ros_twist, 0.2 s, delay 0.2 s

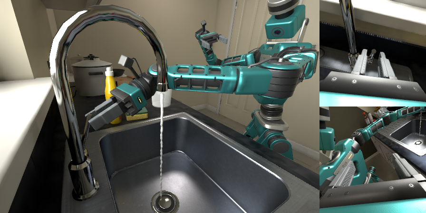R 338 -45 1227, -49 82 -29, 87 42 -27, 94. L 616 666 1045, 55 73 -40, 79 -61 -3, 30. Camera 371 932 1208, 27 -89 -37, -96 -30 0

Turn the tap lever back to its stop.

right_twist: {linear: {x: 0.000, y: 0.000, z: 0.000}, angular: {x: 0.00, y: 0.00, z: 0.00}}
right_gripper: {position: 0.094}
left_twist: {linear: {x: 0.002, y: 0.004, z: 0.000}, angular: {x: -0.01, y: 0.00, z: -0.02}}
left_gripper: {position: 0.024}
